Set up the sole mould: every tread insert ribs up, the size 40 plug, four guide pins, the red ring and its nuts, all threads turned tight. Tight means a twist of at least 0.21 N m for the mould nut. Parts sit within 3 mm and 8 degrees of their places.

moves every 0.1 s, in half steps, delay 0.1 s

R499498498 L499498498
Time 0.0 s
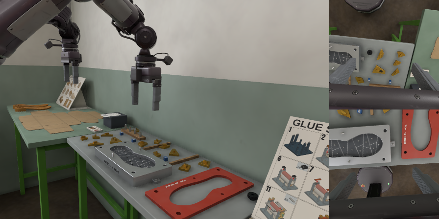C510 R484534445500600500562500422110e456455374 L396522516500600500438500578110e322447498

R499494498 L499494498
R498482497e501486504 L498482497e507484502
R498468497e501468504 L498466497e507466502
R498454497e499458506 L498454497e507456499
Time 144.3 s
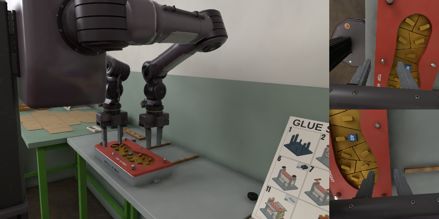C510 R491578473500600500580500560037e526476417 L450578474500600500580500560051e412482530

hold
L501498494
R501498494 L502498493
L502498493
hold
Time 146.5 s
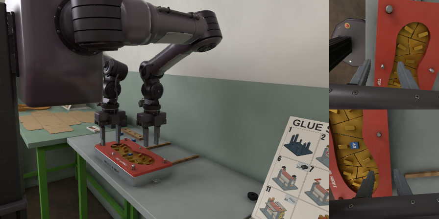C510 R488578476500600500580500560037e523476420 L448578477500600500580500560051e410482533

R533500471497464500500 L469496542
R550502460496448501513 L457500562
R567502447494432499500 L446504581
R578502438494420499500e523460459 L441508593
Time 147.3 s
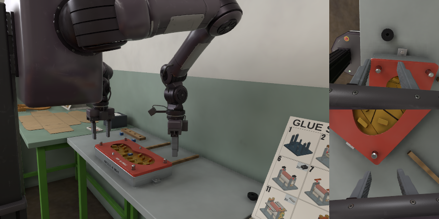C510 R514580457503600493503507600050e531465406 L430582505500600499580500560051e367482527

R584506436491416505500e531522440 L493514513
R585506433489416506500e527524441
R583504434489416506500e522524444
R582504436489414509500e517520448
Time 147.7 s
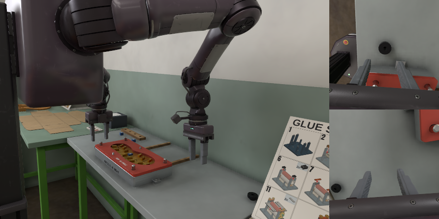C510 R533581443504599488442513581050e538468393 L428585510500600500580500560051e364482526

R583504437487414510500e512514457
R582506436487416510500e509512463
R584504436489416511500e507512464 L500498497
R581502438487418513500e505512468
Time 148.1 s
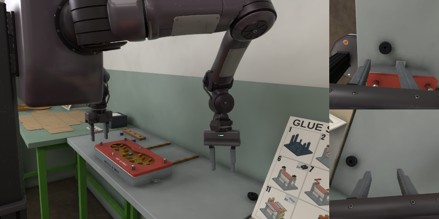C510 R551582429507598482405512528050e541471381 L428585509500600500580500560051e364482526

R571502444489428511500e504514479
R557502453490440510500
R539502469493458508500e500504497
R524502481495476504500e500512497
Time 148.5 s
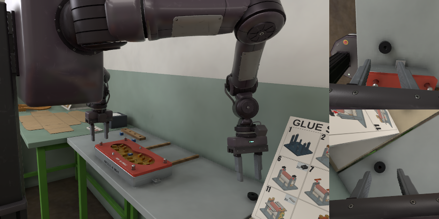C510 R567583417508597478404502473050e542473375 L428585509500600500580500560051e364482526

R508500491498490501500e502512499 Le508498504
R502498496500496500500e501508502
hold
hold
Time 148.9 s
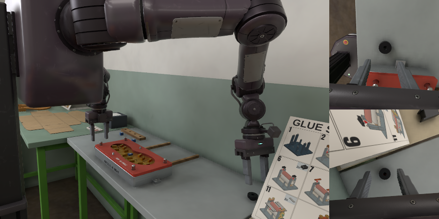C510 R570583415509597477407500462050e542474374 L428585509500600500580500560051e364481526

hold
hold
R496498501 L497498500
R496498501
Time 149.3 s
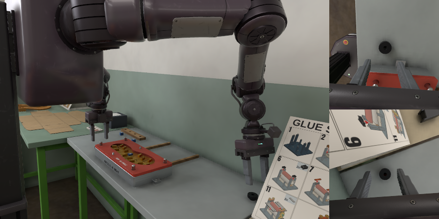C510 R570584415509597477407500462050e542474374 L428585509500600500580500560051e364481526

hold
hold
L494508505500488500500
L487518513500476500500
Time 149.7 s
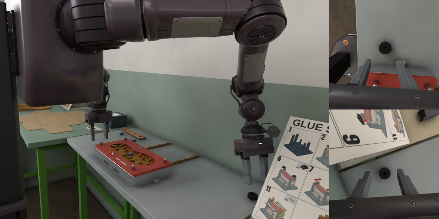C510 R570584415509597478407500462050e542474374 L428585510500600500579500561051e364481526

L486524514500474500500
L488526514500474500500
L490528510500478500500e503512500
L493526508502484499500
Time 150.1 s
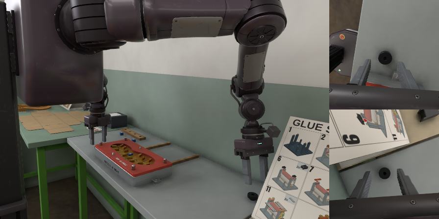C510 R570583416509597478407500462050e542474374 L425591513500600500566500576051e363482525

L495524504502490499500
L496520501
L497516500
L500512497500500500460
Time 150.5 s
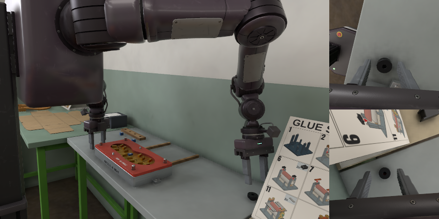C510 R570583416509597478407500462050e542475374 L424597514500600500561500579051e364484526

L499506498500500500460
L499500498500500500460
hold
L500498497500500500460
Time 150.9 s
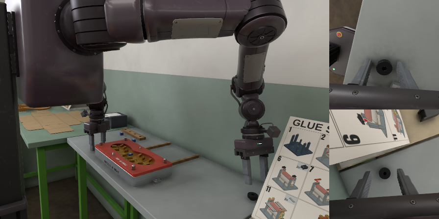C510 R570584416509597477407500462050e542475374 L424598514500600500561500579042e365484526

L500498497500500500465
hold
hold
L499496498
L499478498
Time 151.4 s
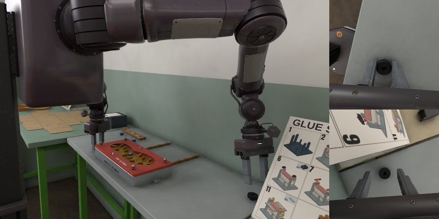C510 R570584416509597477407500462050e542475374 L424598514500600500561500579029e365484526

L500460497
L504446489500494500500
L513438477500488500500
L524438456501478502500
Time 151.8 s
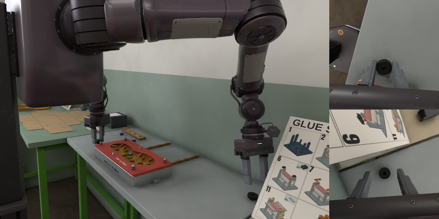C510 R570583416509597477407500462050e542475374 L425588513500600500558500581029e361483524

L539444436501468502500
L552458418500458500500
L560474404498450501500e624500544
L562488398498446501500e652502538
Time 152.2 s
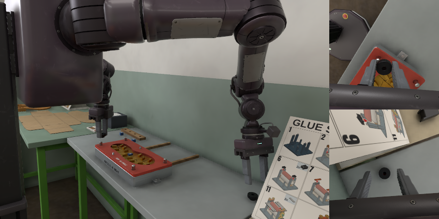C510 R570584415509597477407500462050e542475374 L435578498500600500534500594029e371482529

L560498399500446500500e661510520
L552506411499452498500e644512501
Re499500508 L543510425499462498500e624502489
L527510448500474500500e588502486
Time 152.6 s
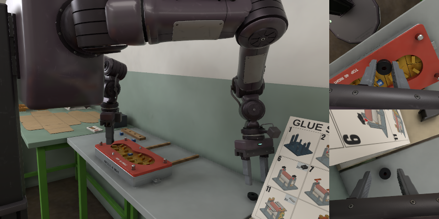C510 R570584415509597477407500462050e542475373 L448578477500600500498500600029e405484534

L516512469499484498500e547506488
L504510486499492498500e515510496
hold
hold
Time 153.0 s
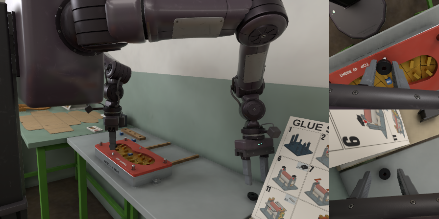C510 R570584415509597478407500462050e542474374 L451580471500600500487500599029e418485531

R497498500
hold
hold
L498498501
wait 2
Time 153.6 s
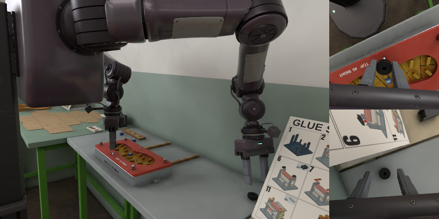C510 R570584415509597478407500462050e542474374 L451580472500600500487500599029e418485531

hold
L498504501
L498508501
L497512500
L496514501
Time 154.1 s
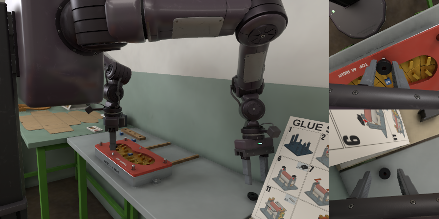C510 R570584415509597478407500462050e542474374 L451581472500600500487500599029e417486531

L496514501
L497512500
L499508498
L499506498499504498500
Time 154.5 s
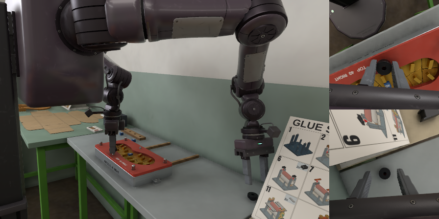C510 R570584415509597478407500462050e542474374 L451585472500600500487500599029e417488531

L499506498499526498500
L497506500500552500500
L497504500501580502500e515490496
L499502506503602500500
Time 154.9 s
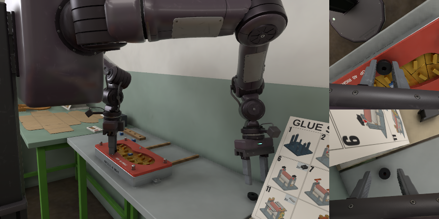C510 R570584415509597478407500462050e542474374 L451585472501600498508502600029e416488531

L499502506502612499500e515478496
L499502506502614499500
L501502504502616499500
L501502504502616499500e516480495
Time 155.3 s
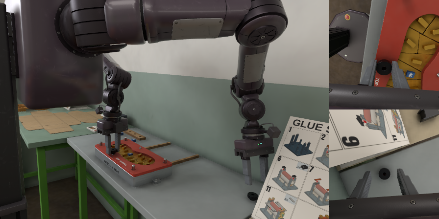C510 R570584415509597478407500462050e542474374 L451585472500600499578501563028e419483531

L501502504502614499500
L501502504502614499500
L500502503502614499500
L500502503500614497500
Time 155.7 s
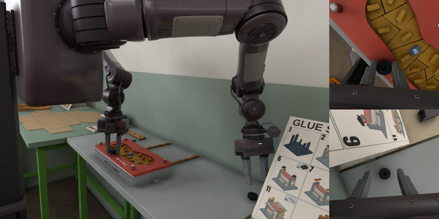C510 R570584415509597478407500462050e542474374 L451585472499600499598501480028e423480530

L500502503500614497500e503498500
L500502503502614499500
L500500503502614499500e504500499
Re502500509 L498500501500614497500e498506501
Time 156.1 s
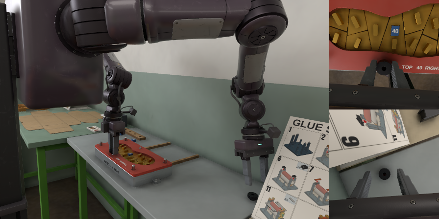C510 R570584415509597478407500462050e542474374 L451585472499600500548500412028e424478529

L498502501500614497500
Re499504506 L498502501500614500500e500500500
L498502501500616500500e498504501
L498502501500614500500
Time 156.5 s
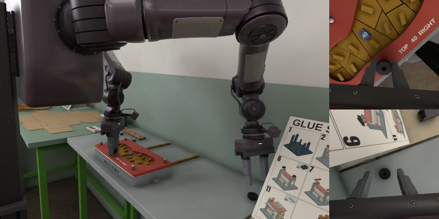C510 R570584415509597478407500462050e542474374 L452585472500600500463500407028e425478529

L497502502500614500500e497504502
L497502502500614500500
L497502502500614500500e498502501
L497502502500610500500e492510503
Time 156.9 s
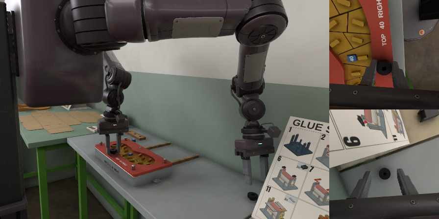C510 R570583415509597478407500462050e542474374 L451585471500600500405500468028e425478529

L497500502500590500500
L498500504500566500500
L498500504502536499500
L498500504502512499500
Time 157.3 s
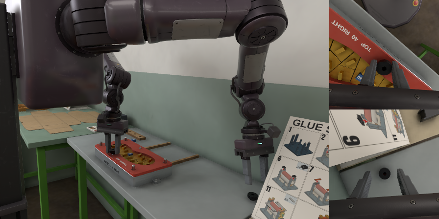C510 R570584415509597478407500462050e542475374 L451585471500600500407500536028e424478529

hold
hold
L500502503500500500510
hold
hold
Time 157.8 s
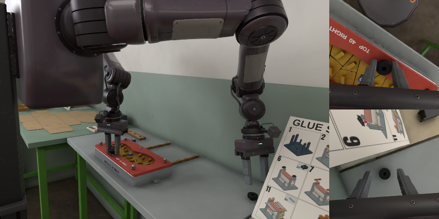C510 R570584415509597478407500462050e542474374 L451585471500600500409500541028e424478529

hold
hold
hold
L496498498502494499500
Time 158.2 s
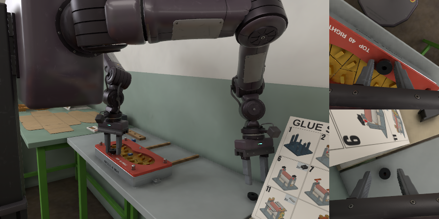C510 R570584415509597478407500462050e542475374 L451586472500600500409500541038e424478529

L496498498502474499500
L499498498500450500500
L500498500499420498500
L498498501499396498500
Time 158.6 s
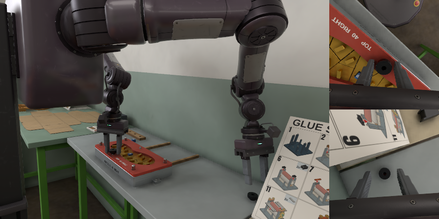C510 R570583415509597478407500462050e542474374 L451586472500600500402500522038e424479530

L498498501500388500500
L497500500500386500500
L499500498500386500500e493516501
L499498498500386500500
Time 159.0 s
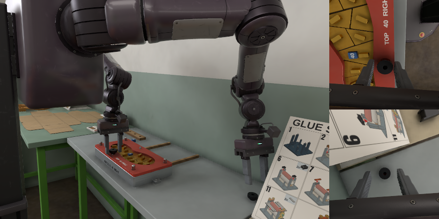C510 R570584415509597478407500462050e542474374 L451586472500600500418500443038e420484531

L499500498499386498500
L497500500500386500500e490514503
L497498500500388500500
L499500498500388500500
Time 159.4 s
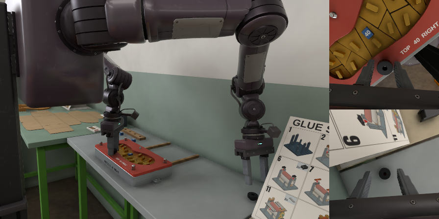C510 R570584415509597478407500462050e542474374 L451586472500600500492500400038e418487531

L499500498500386500500
L497498500500386500500e494510499
L497498500500386500500
L499500498500386500500e501498502
